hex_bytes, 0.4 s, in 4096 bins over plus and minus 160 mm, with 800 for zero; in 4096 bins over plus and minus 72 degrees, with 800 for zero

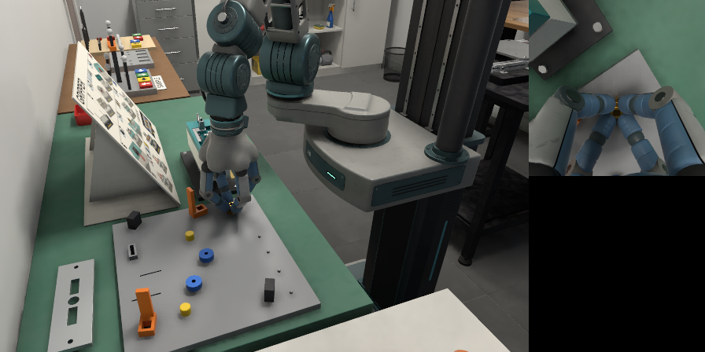R -69 474 668, 0 100 0, 52 0 -85, 11, tips 0 -16 156, 15 0 156, 0 15 156, -15 0 156. Base. Camera 1359, 0 53 85, 100 1 0

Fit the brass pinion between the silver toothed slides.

8007E86E6800800800FF58008327E77CE8007D88007C27D983A8007D6800800800
